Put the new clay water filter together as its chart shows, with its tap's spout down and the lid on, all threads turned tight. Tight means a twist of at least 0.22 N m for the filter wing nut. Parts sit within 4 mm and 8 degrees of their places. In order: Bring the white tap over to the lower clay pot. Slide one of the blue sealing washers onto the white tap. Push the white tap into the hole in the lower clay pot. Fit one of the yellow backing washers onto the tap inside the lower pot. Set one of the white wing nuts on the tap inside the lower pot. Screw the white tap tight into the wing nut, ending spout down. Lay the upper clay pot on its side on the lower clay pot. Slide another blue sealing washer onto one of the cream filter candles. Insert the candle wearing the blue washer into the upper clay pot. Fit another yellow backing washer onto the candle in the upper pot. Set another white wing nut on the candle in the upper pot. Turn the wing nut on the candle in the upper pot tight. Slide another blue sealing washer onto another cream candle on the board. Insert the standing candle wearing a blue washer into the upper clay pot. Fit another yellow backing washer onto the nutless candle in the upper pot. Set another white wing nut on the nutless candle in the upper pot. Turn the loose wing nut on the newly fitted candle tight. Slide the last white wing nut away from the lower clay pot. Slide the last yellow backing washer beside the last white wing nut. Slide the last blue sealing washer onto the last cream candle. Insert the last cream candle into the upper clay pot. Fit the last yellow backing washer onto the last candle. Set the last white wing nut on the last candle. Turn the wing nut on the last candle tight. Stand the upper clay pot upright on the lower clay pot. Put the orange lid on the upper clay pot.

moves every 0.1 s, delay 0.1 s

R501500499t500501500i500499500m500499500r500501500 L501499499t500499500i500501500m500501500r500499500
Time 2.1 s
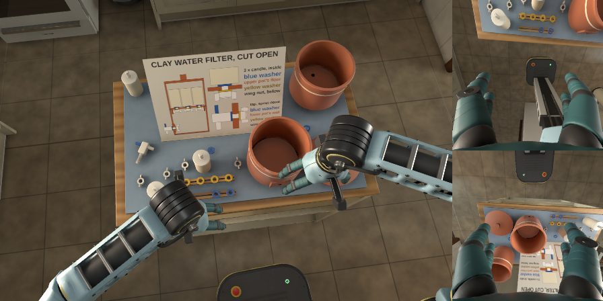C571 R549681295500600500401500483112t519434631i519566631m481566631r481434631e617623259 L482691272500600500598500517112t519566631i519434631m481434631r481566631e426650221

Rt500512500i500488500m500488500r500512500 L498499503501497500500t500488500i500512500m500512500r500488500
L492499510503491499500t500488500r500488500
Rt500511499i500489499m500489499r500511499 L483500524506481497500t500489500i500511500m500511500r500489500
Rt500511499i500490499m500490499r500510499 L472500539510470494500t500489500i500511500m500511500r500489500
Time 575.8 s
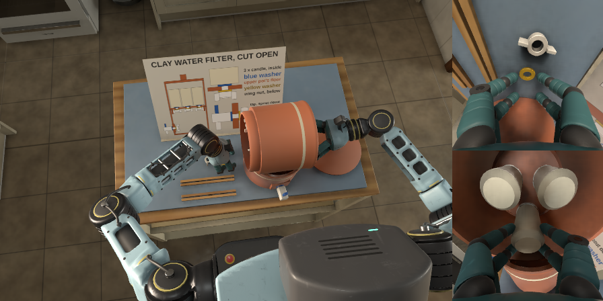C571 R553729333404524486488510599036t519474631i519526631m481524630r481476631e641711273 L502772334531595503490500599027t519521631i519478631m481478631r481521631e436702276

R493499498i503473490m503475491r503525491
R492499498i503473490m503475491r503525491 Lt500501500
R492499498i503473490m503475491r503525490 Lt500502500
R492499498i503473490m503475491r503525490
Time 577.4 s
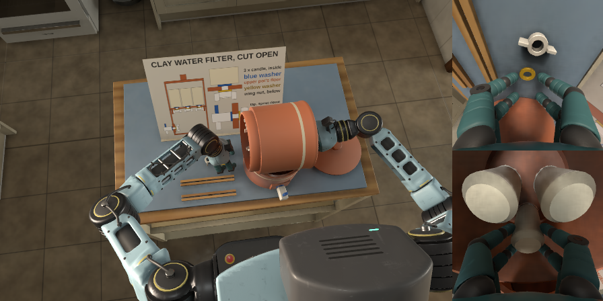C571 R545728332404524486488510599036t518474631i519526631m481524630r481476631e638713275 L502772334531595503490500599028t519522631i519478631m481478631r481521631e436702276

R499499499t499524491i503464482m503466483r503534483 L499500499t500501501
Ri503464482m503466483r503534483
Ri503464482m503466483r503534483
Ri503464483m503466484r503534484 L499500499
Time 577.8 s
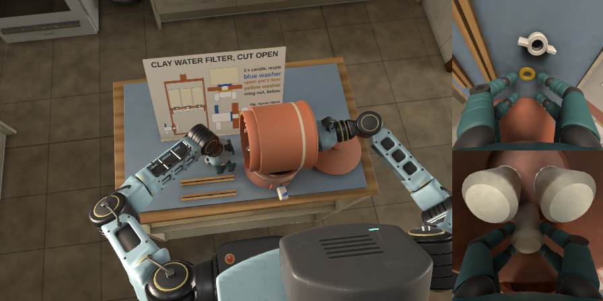C571 R545728332404524486488510599035t518475631i519526631m481524630r481477630e638713275 L502772334531595503490500599028t518522631i519477631m481478631r481521631e436702276

Ri503464483m503466484r503534484 Li500501500
Ri503464483m503466484r503534484
Rt499517495i503472489m503474490r503526490 Lt500495500i500505500m500505500r500495500
Rt499520493i503469486m503471487r503529487 Lt500494500i500505500
Rt499522492i503465484m503467485r503533485 L499500498t500494500i500505500m500505500r500495500
Rt499523492i503464483m503466484r503534484 Lt500494500i500505500m500505500r500495500
Ri503464483m503466484r503534484 Lt500494500i500505500m500505500r500495500
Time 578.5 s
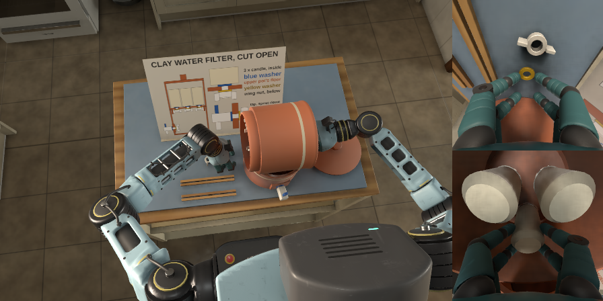C571 R545728332404524486488510599035t518474631i519526631m481524630r481476630e638713275 L502772334531595503490500599019t518517632i519482631m481482631r481517631e435702276

Ri503464483m503466484r503534484 Lt500494500i500505500m500505500r500495500
Ri503464483m503466484r503534484 Lt500499499i500506500m500505500r500495500
Ri503464483m503466484r503534484 Li500506500m500505500r500495500
Ri503464483m503466484r503534484 Li500506499m500505500r500495500
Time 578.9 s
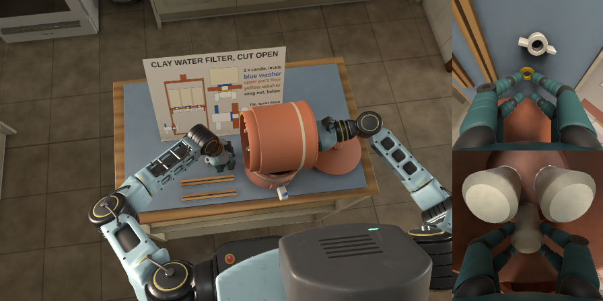C571 R545728332404524486488510599035t518475631i519526631m481524630r481477630e638713275 L502772334531595503490500599011t518513632i519486632m481488631r481512631e435702276

Rt499521493i503467485m503469486r503531486 Li500506500m500505500r500495500
Rt499523492i503464483m503466484r503534484 Li500506500m500505500r500495500
Rt499521493i503467485m503469486r503531486 Lt500498499i500504498m500504498r500496498
Rt499523492i503464483m503466484r503534484 L499501499500500500500t500492497i500511494m500510494r500490494
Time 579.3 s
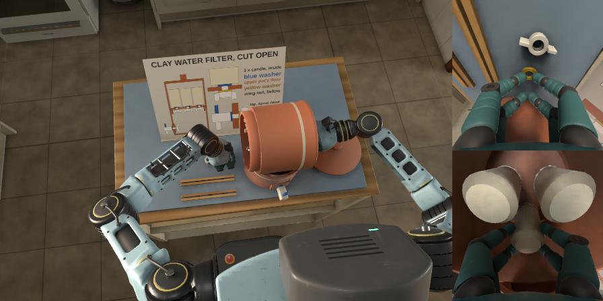C571 R545728332404524486488510599035t518475631i519526631m481524630r481477630e638713275 L502772334531595503490500599007t518514631i519491632m481493632r481507632e435702276

Rt499521493i503467485m503469486r503531486 Lt500487495i500517490m500517490r500483490
Rt499516496i503474490m503476491r503524491 L499501499t500486494i500519490m500518490r500482490
Rt499517495i503472489m503474490r503526490 Lr500483491
Rt499520493i503468486m503471487r503530487
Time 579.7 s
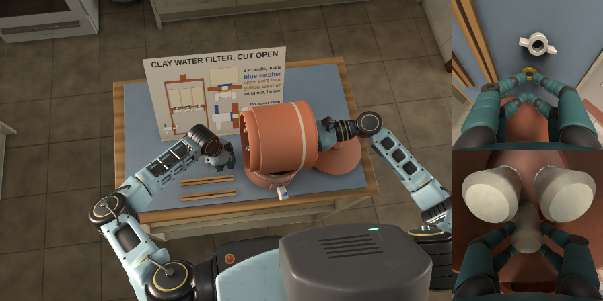C571 R545728332404524486488510599035t518474631i519526631m481524630r481476630e638713275 L502772334531595503490500599007t518514631i519491631m481494630r481505630e435702276

Rt499523492i503465484m503467485r503533484
Rt499517495i503473490m503475491r503525490
Ri503472489m503474490r503526490
Rt499520493i503469486m503471487r503530487
Rt499522492i503465484m503467485r503533484
Rt499521493i503467485m503469486r503531486
Rt499516496i503474490m503476491r503524491
Rt499517495i503472489m503474490r503526490
Rt499520493i503468486m503470487r503530487
Rt499523492i503465484m503467485r503533484
Rt499517495i503473489m503475490r503525490
Ri503472489m503474490r503526490
Rt499520493i503469486m503471487r503530487
Rt499524492i503464483m503466484r503534483
Rt499521493i503467485m503469486r503531486 L499499499
Rt499517495i503472489m503474490r503526490 L499498499
Rt499520493i503469486m503471487r503530487 L499495499
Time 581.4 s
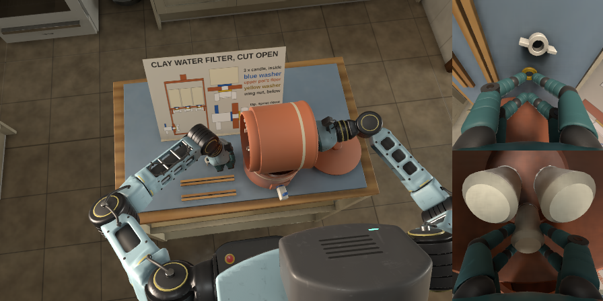C571 R545728332404524486488510599035t518474631i519526631m481524630r481476631e638713275 L502772334531595503490500599007t518514631i519491631m481494630r481505630e435702276

Rt499518495i503472489m503474490r503526490 L500493499t501491496i500513493m500511494r500489494
Rt499520493i503468486m503471487r503530487 L500490499t501494498i500509496m500507497r500494497
Rt499522492i503465484m503467485r503533484 L500489499
Rt499523491i503464482m503466483r503534483 L499487499r500493497
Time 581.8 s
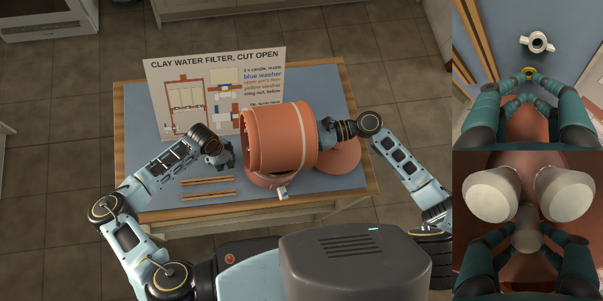C571 R545728332404524485488510599035t518474631i519526631m481524630r481476631e638713275 L502770334531595503490500599007t518513630i519491631m481494630r481506630e435702276

Ri503464483m503466484r503534484 L499486499
Rt499523492i503464482m503466484r503534483 L500489499
Ri503464482m503466484r503534483
Ri503464482m503466484r503534483
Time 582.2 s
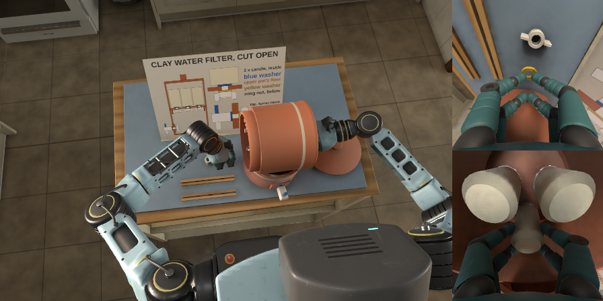C571 R545728332404524486488510599035t518475630i519526631m481524630r481477630e638713275 L502766334531595503490500599007t519513631i519491631m481494630r481506630e434700276

Ri503464482m503466484r503534483
Ri503464482m503466484r503534483
Ri503464482m503466484r503534483
Ri503464482m503466484r503534483 L499498498502498499500
Ri503464482m503466484r503534483 L499494497505495497500
Ri503464482m503466484r503534483 L498489495511489494500
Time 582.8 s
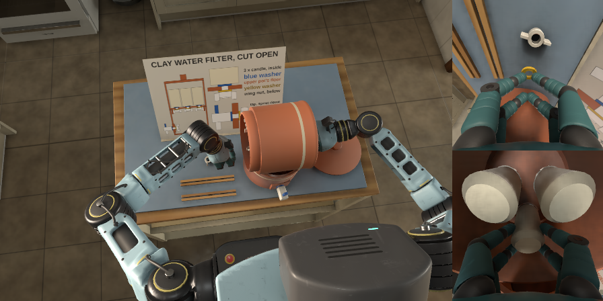C571 R545728332404524486488510599035t518475630i519526631m481524630r481477630e638713275 L502766334531595503489500599007t519513631i519491631m481494630r481506630e434700276

Ri503464482m503466484r503534483 L497483493518481489500
Ri503464482m503466484r503534483 L496477491524476484500
Ri503464482m503466484r503534483 L496472490528473478500t500493498i500511495m500509496r500491496
Ri503464482m503466484r503534483 L497470489530475473500t500492497i500513494m500511495r500489495
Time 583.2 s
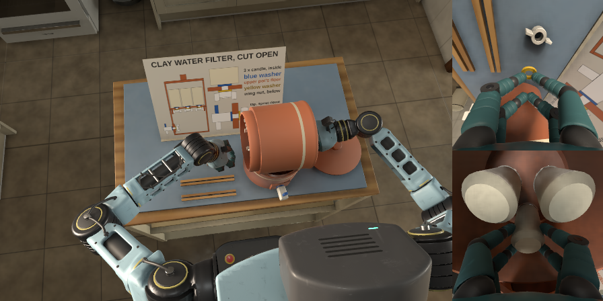C571 R545728332404524485488510599035t518475630i519526631m481524630r481477630e638713275 L502761333537590524472486595007t519513631i519491631m481494630r481506630e426699267

Ri503464482m503466484r503534483 L498469489531479468500t500491496i500515493m500513493r500487493
Ri503464482m503466484r503534483 L499468489531485464500t500490496i500517492m500515493r500485493
Ri503464482m503466484r503534483 L499469488531493461500t500488495i500518490m500516491r500484491
Ri503464482m503466483r503534483 L498470487528501460500i500519490m500517491r500483491
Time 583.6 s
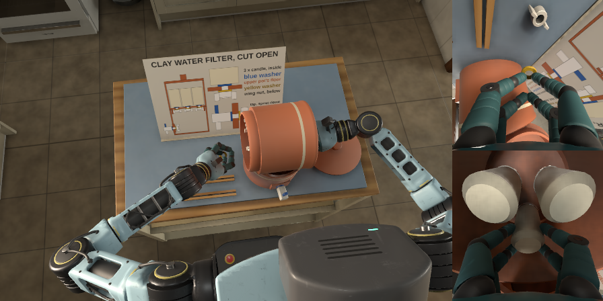C571 R545728332404524486488510599035t518475630i519526631m481524630r481477630e638713275 L501751332550561561442471576006t519513631i519491631m481494630r481505630e419699248

Ri503464482m503466483r503534483 L496473488525509460500
Ri503464482m503466484r503534483 L494473490521516461500
Ri503464482m503466484r503534483 L494473492518523462500
Ri503464482m503466484r503534483 L494471494513529464500
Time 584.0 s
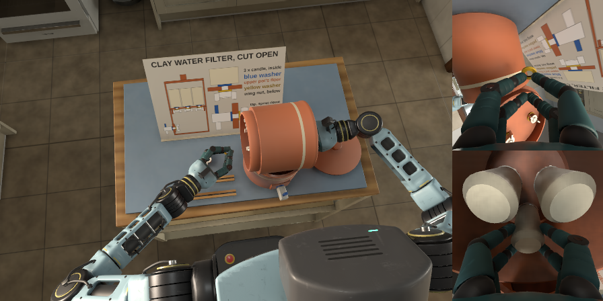C571 R545728332404524486488510599035t518475630i519526631m481524630r481477630e638713275 L501740329571516569435478572006t519513630i519491631m481494630r481505630e421704233

Ri503464482m503466484r503534483 L495470495508535467500
Ri503464482m503466484r503534483 L496471495504539473500
Ri503464482m503466484r503534483 L500474496501539479500
Ri503464482m503466484r503534483 L505479497499533485500
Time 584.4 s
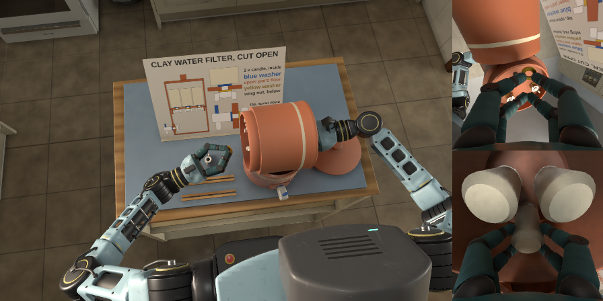C571 R545728332404524486488510599035t518475630i519526631m481524630r481477630e638713275 L500730327589479541457491590006t519513630i519491631m481494630r481505630e423707242

Ri503464482m503466484r503534483 L511485499499524490500
Ri503464482m503466484r503534483 L514491500499515495500
Ri503464482m503466484r503534483 L514495500t500492497i500514494m500511495r500489495
Ri503464482m503466484r503534483 L510498500500503499500t500495498i500509496m500507497r500493497
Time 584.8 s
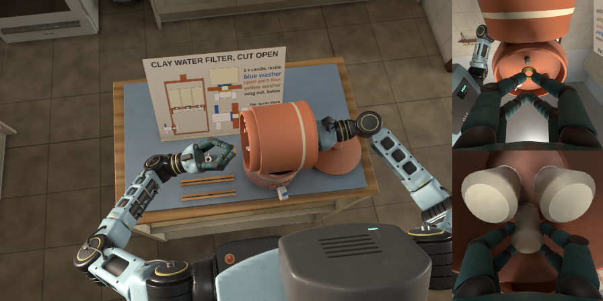C571 R545728332404524485488510599035t518475630i519526631m481524630r481477630e638713275 L503724326593466513485496599006t519513630i519491631m481494630r481505630e428709254

Ri503464482m503466484r503534483 L505499500
Ri503464482m503466484r503534483
Ri503464482m503466484r503534483
Ri503464482m503466484r503534483
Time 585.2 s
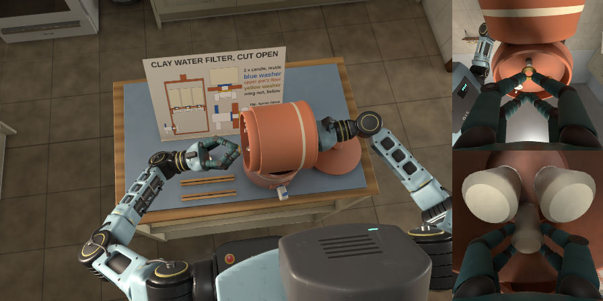C571 R545728332404524486488510599035t518475630i519526631m481524630r481477630e638713275 L506724326593465510487496599007t519513631i519491631m481494631r481506631e429710255

Ri503464482m503466483r503534483
Ri503464482m503466483r503534483
Ri503464482m503466484r503534483 L504500499
Ri503464482m503466484r503534483 L508500500
Ri503464482m503466484r503534483 L513500501
Ri503464482m503466484r503534483 L515499501
Ri503464482m503466484r503534483 L515500501
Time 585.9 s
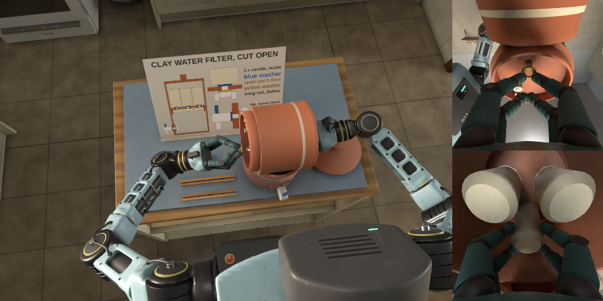C571 R545728332404524486488510599035t518475630i519526631m481524630r481477630e638713275 L508724326593465510487496599007t519513631i519491631m481494631r481506631e430711256

Ri503464482m503466484r503534483 L513500501
Ri503464482m503466484r503534483 L508500500
Ri503464482m503466484r503534483
Ri503464482m503466484r503534483 L501499499
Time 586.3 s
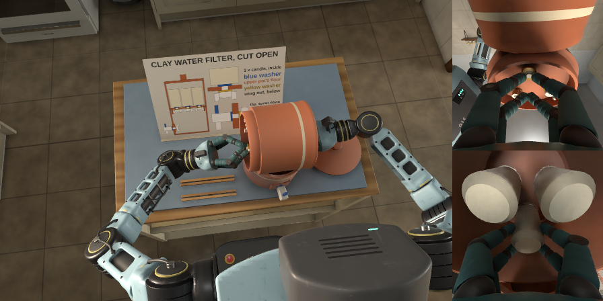C571 R545728332404524486488510599035t518475630i519526631m481524630r481477630e638713275 L512724327593465510488496599007t519513631i519491631m481494631r481506631e432712257

Ri503464482m503466484r503534483
Ri503464482m503466484r503534483
Ri503464482m503466484r503534483
Ri503464482m503466484r503534483 Lt500496499i500507497m500505497r500495497
Ri503464482m503466484r503534483 Lt500501499i500499498m500497499r500503499
Ri503464482m503466484r503534483 Lt500507501i500490500m500488501r500513501
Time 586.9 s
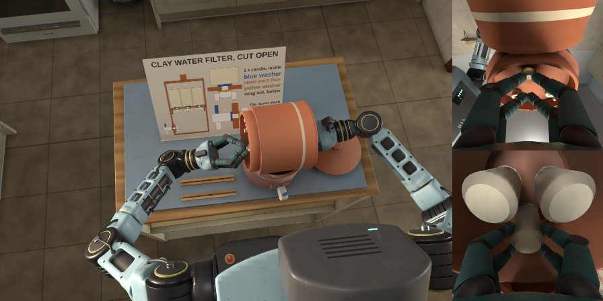C571 R545728332404524486488510599035t518475630i519526631m481524630r481477630e638713275 L512724327593465510487496599007t519513631i519491631m481494630r481506630e432712257

Ri503464482m503466484r503534483 Lt500509501i500487501m500485501r500515501
Ri503464482m503466484r503534483 Li500489501
Ri503464482m503466484r503534483 Lr500507500
Ri503464482m503466484r503534483
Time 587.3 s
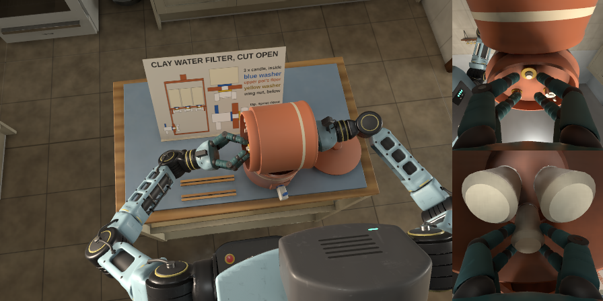C571 R545728332404524486488510599035t518475630i519526631m481524630r481477630e638713275 L513724327593465510487496599026t519522631i519479631m481480631r481520631e432712257

Ri503464482m503466484r503534483
Ri503464482m503466484r503534483 L497500498
Ri503464482m503466484r503534483 L492499498
Ri503464482m503466484r503534483 L484500497500498500500
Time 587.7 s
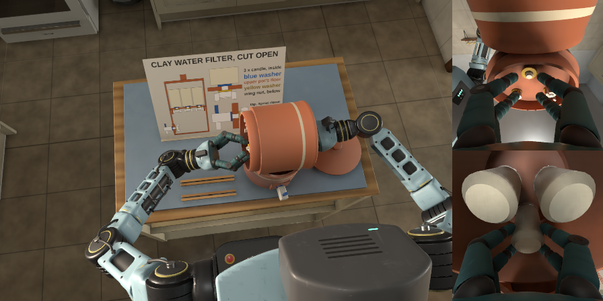C571 R545728332404524486488510599035t518475630i519526631m481524630r481477630e638713275 L512724327593465510487496599028t519522631i519478631m481478631r481522631e432712257

Ri503464482m503466484r503534483 L475501496499496501500
Ri503464482m503466484r503534483 L471506495495489502500
Ri503464482m503466484r503534483 L472512496490479504500
Ri503464482m503466484r503534483 L477518498484469506500e477484456
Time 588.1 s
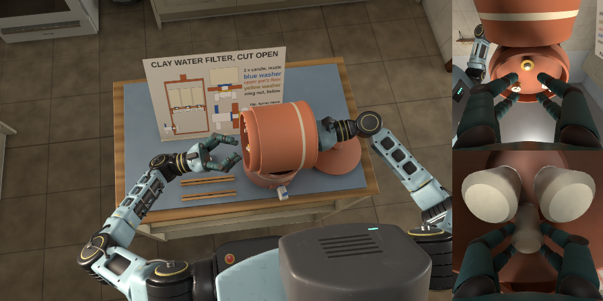C571 R545728332404524486488510599035t518475630i519526631m481524630r481477630e638713275 L505725326593467518481498598029t519522631i519478631m481478631r481522631e429711254

Ri503464482m504466484r503534483 L482523500479462509500e480484450
Ri503464482m504466484r503534483 L485526501474460512500
Ri503464482m504466483r504534483 L488528502469461514500
Ri503464482m504466483r504534483 L489529502464464516500
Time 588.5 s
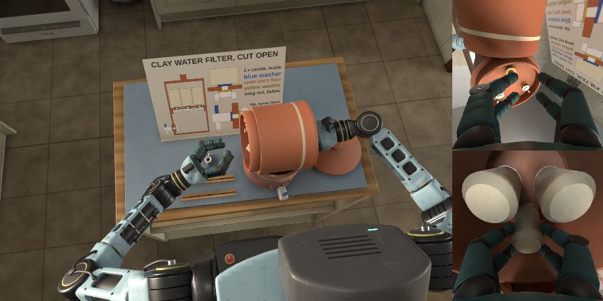C571 R545728332404524486488510599035t518475630i519526631m481524630r481477630e638713275 L499732328579485559443515581029t519522631i519478631m481478631r481522631e422706239

Ri503464482m504466484r504534483 L490529502460468517500
Ri503464482m504466484r504534483 L489529502457472519500
Ri503464482m504466484r504534483 L488528503455476520500
Ri503464482m504466484r504534483 L486528504454481522500
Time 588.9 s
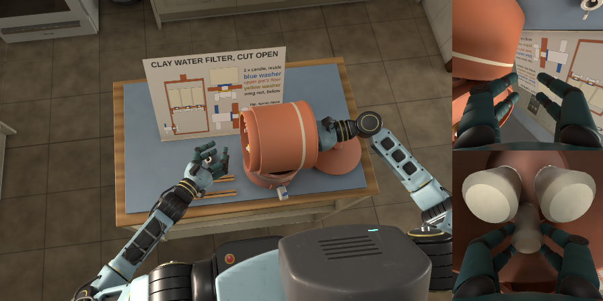C571 R545728332404524486488510599035t518475630i519526631m481524630r481477630e638713275 L495743330553529580416529546029t519522631i519478631m481478631r481522631e425708224

Ri503464482m504466484r504534483 L486527506453485523500
Ri503464482m504466484r504534483 L486526508452489523500
Ri503464482m504466484r504534484 L487526508451494524500
Ri503464482m504466484r504534484 L489525509451499524500
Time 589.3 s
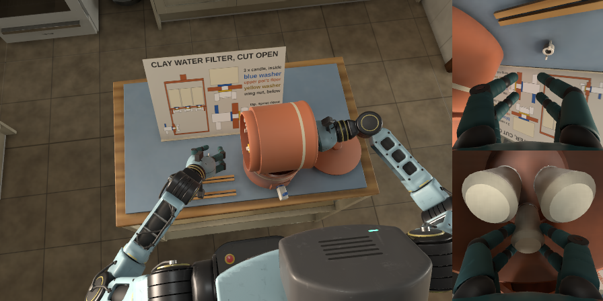C571 R545728332404524486488510599035t518475630i519526631m481524630r481477630e638713275 L490754332528575559404522517029t519522631i519478631m481478631r481522631e433717232

Ri504464482m504466483r504534483 L490524509452503524500
Ri504464482m504466483r504534483 L492520508458505521500
Ri504464482m504466484r504534484 L494514506468505516500
Ri504464482m504466484r504534484 L496508504479503511500
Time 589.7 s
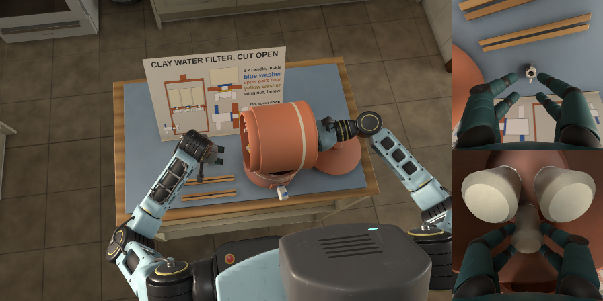C571 R545728332404524486488510599035t518475630i519526631m481524630r481477630e638713275 L486763334507599514401505513029t519522631i519478631m481478631r481522631e441719259

Ri504464482m504466484r504534484 L498503501489502506500
Ri504464482m504466484r504534484
Ri504464482m504466484r504534484
Ri504464482m504466484r504534484
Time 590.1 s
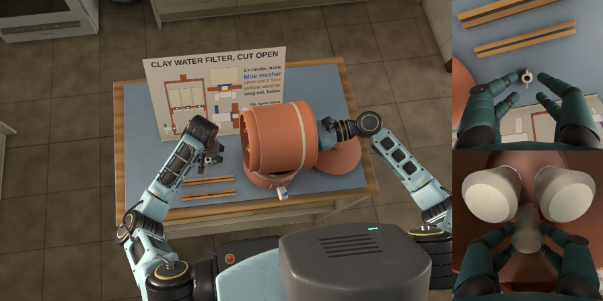C571 R545728332404524486488510599035t518475630i519526631m481524630r481477630e638713275 L486764335500600500401500515029t519522631i519478631m481478631r481522631e447718269

Ri504464482m504466484r504534483
Ri504464482m504466484r504534483 Lt500496500i500504500m500504500r500497500
Ri504464482m504466484r504534484 L499503499t500495500i500505500m500505500r500495500
Ri504464482m504466484r504534484 L499508499t500498499i500502499m500502499r500498499
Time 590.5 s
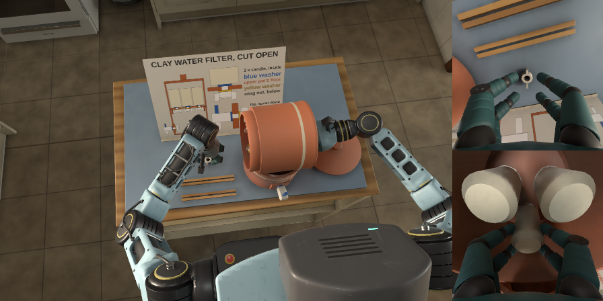C571 R545728332404524486488510599035t518475630i519526631m481524630r481477630e638713275 L486764335500600500401500515025t519520631i519479631m481480631r481521631e447718269

Ri504464482m504466484r504534484 L500515499t500492497i500511496m500512496r500489496
Ri504464482m504466484r504534483 L500520500t500497499i500503499m500504499r500497499
Ri504464482m504466484r504534483 L501521500t500493498i500510497m500510497r500490497
Ri504464482m504466484r504534484 L500518499t500490496i500515494m500514494r500485494
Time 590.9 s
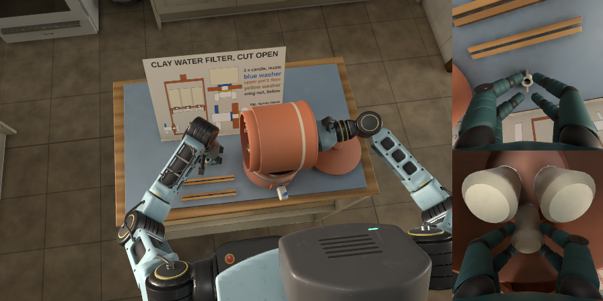C571 R545728332404524486488510599035t518475630i519526631m481524630r481477630e638713275 L486769335500600500401500515012t519514630i519486629m481487629r481514629e447718268

Ri504464482m504466484r504534484 L500511499t500503502i500496502m500495502r500504502
Ri504464482m504466484r504534484 L499505499500500500500t500507503r500509504
Ri504463482m504466484r504534483 Lt500509504i500488505m500488505r500511505
Ri504464482m504466484r504534483 Lt500503501i500495502m500494502r500505502
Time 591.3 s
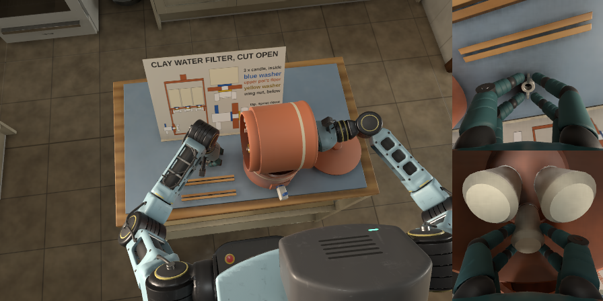C571 R545728332404524486488510599035t518475630i519526631m481524630r481477630e638713275 L486773335500600500401500515014t519515631i519486630m481486630r481515630e448719268

Ri504464482m504466484r504534484 Lm500498500r500501500
Ri504464482m504466484r504534484
Ri504464482m504466484r504534484 Lt500494500i500506500m500506500r500494500
Ri504463482m504466484r504534483 Lm500505500r500495500
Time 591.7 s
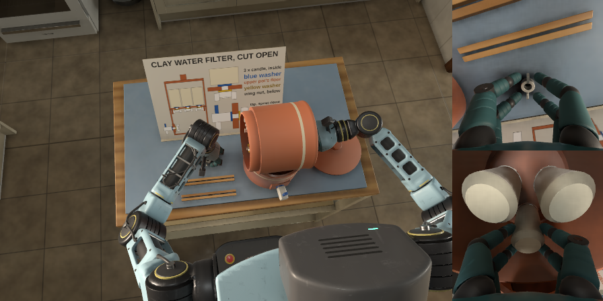C571 R545728332404524486488510599035t518475630i519526631m481524630r481477630e638713275 L486773335500600500401500515018t519517631i519483631m481483631r481517631e448719268

Ri504463482m504466484r504534483 Lt500494500i500506500m500505500r500495500
Ri504464482m504466484r504534484 Lt500494500i500506500m500505500r500495500
Ri504464482m504466484r504534484 Lt500494500i500506500m500505500r500495500
Ri504463482m504466484r504534483 Lt500494500i500506500m500505500r500495500
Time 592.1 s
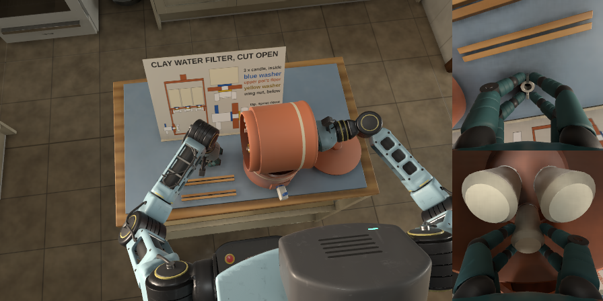C571 R545728332404524486488510599035t518475630i519526631m481524630r481477630e638713275 L486773335500600500401500515003t519509632i519490632m481489631r481511631e448719268

Ri504463482m504466484r504534483 L500499499t500499499i500501499m500505500r500495500
Rt499522493i504463482m504466484r504534483 L500498499t500495498i500507497m500504498r500496498
Ri504464482m504466484r504534484 L500495499t500487494i500519491m500516492r500484492
Ri504464482m504466484r504534484 L500490499500500499500t500481490i500529483m500526484r500474484
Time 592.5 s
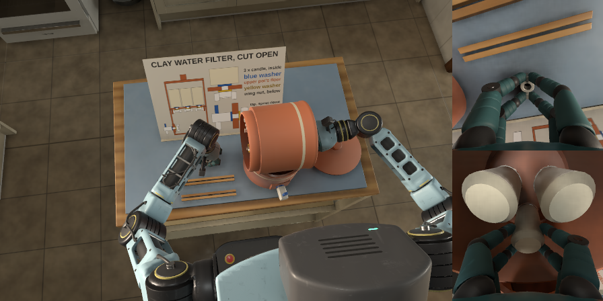C571 R545728332404524486488510599035t518475631i519526631m481524630r481477630e638713275 L486773335500600500401500515000t519507632i519491632m481491631r481508631e448719268

Rt499518494i504469486m504472488r504528487 L500483498499498497500t500479487i500532478m500529480r500471480
Rt499516496i504473489m504476491r504524490 L501477498496492492500i500532479m500529481r500472481
Ri504473489m504476491r504525490 L502472497492485486500
Ri504473489m504476491r504525490 L503471496488476479500e506503499
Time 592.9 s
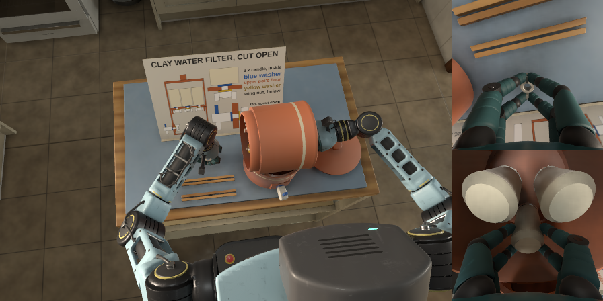C571 R545728332404524486488510599036t518474631i519526631m481524630r481476630e638713275 L486767335505600498401505510000t519506631i519492631m481493631r481507630e448718268

Ri504473489m504476491r504525490 L505471494484470473500e504503498
Ri504473489m504476491r504525490 L506472493480466470500e498500497
Ri504473489m504476491r504525490 L506472493477464470500e491496498
Ri504473489m504476491r504525490 L506472493474463470500e487494497
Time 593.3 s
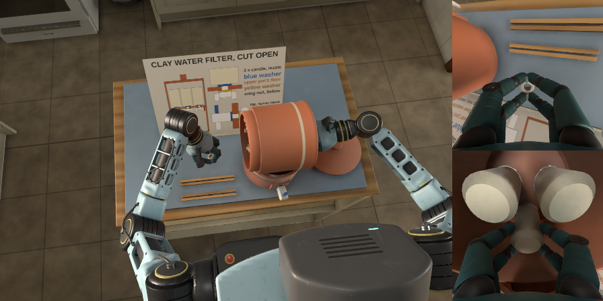C571 R545728332404524486488510599036t518474631i519526631m481524630r481476630e638713275 L489758333535593487408531476000t519506631i519492631m481493631r481507630e448719268

Rt499518495i504472488m504474490r504527489 L506472493473463471500e489497493
Rt499520494i504468486m504471488r504530487 L506472493471464472500e495503489
Rt499523492i504465483m504467485r504533484 L507473492469465472500e501508486
Rt499524492i504464482m504466484r504535483 L508473492467467473500e506512484
